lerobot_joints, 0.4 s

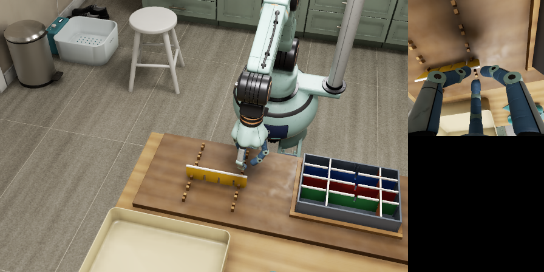R joints 2 13 87 0 68 -48, 488 -14 121, 0 -1 -100, 69 72 0, 20, tips 0 -18 146, 15 9 147, -16 9 147. Torso joints 152. Base. Camera 1412 103 1085, -70 -18 -69, -26 97 1
{"j1.pos": 1.5, "j2.pos": 13.0, "j3.pos": 87.1, "j4.pos": 0.0, "j5.pos": 68.3, "j6.pos": -47.5, "grip.pos": 14, "thumb_x.pos": 0.0, "thumb_y.pos": -18.2, "thumb_z.pos": 146.4, "index_x.pos": 15.3, "index_y.pos": 8.8, "index_z.pos": 146.7, "middle_x.pos": -15.6, "middle_y.pos": 8.8, "middle_z.pos": 146.9, "t1.pos": 151.8, "forward.pos": 0.0, "left.pos": 0.0, "turn_left.pos": 0.0}

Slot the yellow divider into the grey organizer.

{"j1.pos": 10.4, "j2.pos": 16.6, "j3.pos": 83.4, "j4.pos": 1.6, "j5.pos": 68.7, "j6.pos": -20.4, "grip.pos": 14, "thumb_x.pos": 0.0, "thumb_y.pos": -18.2, "thumb_z.pos": 146.5, "index_x.pos": 15.9, "index_y.pos": 9.0, "index_z.pos": 146.8, "middle_x.pos": -15.3, "middle_y.pos": 8.6, "middle_z.pos": 146.8, "t1.pos": 151.8, "forward.pos": 0.0, "left.pos": -0.1, "turn_left.pos": 0.0}
